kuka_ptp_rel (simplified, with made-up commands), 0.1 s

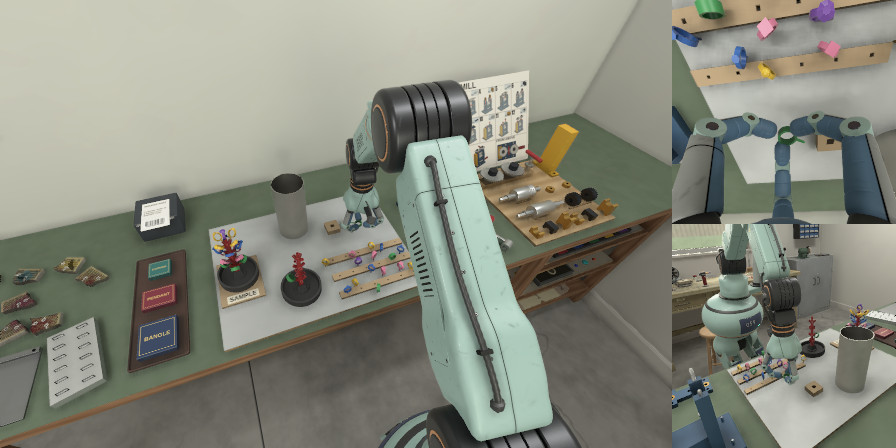R joints 25 46 83 3 43 -64, 514 -258 58, 1 -3 -100, 79 61 -1, 19, tips 0 -17 131, 16 7 132, -16 7 132. Torso joints 285. Base. Camera 38 163 736, 56 -40 -73, -58 -82 0

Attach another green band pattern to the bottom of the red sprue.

PTP_REL {A1 -2.09, A2 -3.78, A3 5.07, A4 -5.84, A5 -2.40, A6 3.24}
GRIP(3.8)
